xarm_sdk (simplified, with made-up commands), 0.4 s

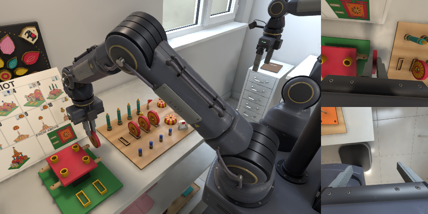R 252 -319 263, 0 0 -100, 0 -100 0, 110. L 547 352 98, 0 -1 -100, 1 -100 1, 9. Base. Camera -23 580 600, 57 -59 -57, -71 -71 3
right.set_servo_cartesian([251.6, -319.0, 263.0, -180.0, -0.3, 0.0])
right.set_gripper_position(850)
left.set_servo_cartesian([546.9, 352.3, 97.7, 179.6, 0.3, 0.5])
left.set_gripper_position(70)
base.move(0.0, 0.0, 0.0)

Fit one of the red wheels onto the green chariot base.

right.set_servo_cartesian([251.4, -319.0, 262.9, -180.0, -0.2, 0.0])
left.set_servo_cartesian([549.5, 361.2, 79.8, 179.8, 0.1, 0.5])
left.set_gripper_position(0)
base.move(-0.1, 0.0, 0.0)
